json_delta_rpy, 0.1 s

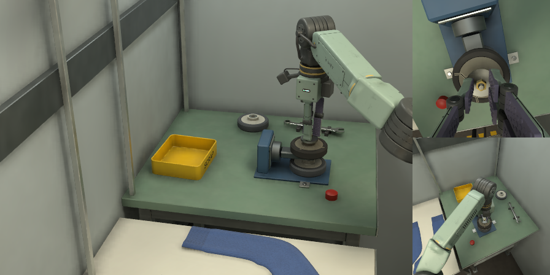R 683 -112 113, 0 0 -100, -34 -94 0, 20. Camera 726 1209 766, 14 -88 -45, -99 -14 -3

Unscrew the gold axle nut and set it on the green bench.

{"arm": {"rotation": {"roll": 0.1, "pitch": 0.0, "yaw": -11.6}}}
